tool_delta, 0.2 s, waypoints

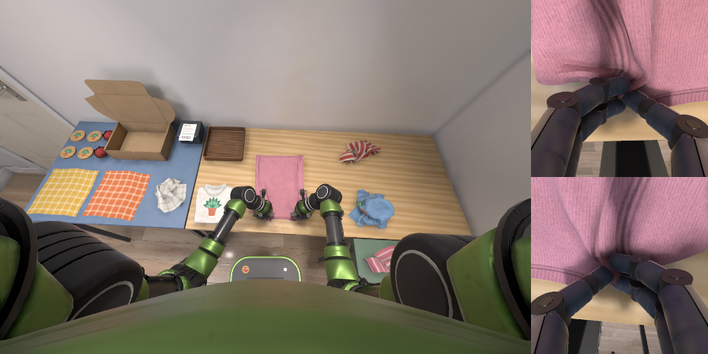R 168 926 267, 0 100 0, 98 0 18, 0, tips 0 -13 145, 12 -1 144, -12 -1 146. L -14 926 267, 0 100 0, 98 0 -17, 0, tips 0 11 144, 12 1 144, -12 0 145. Base. Head 0 63. Camera 943, 0 89 45, 100 0 0

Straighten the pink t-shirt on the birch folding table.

R502499492500500500500t500528483i500482490m500478486 L501501492500500500501t500473485i500518489m500520488 B500500500
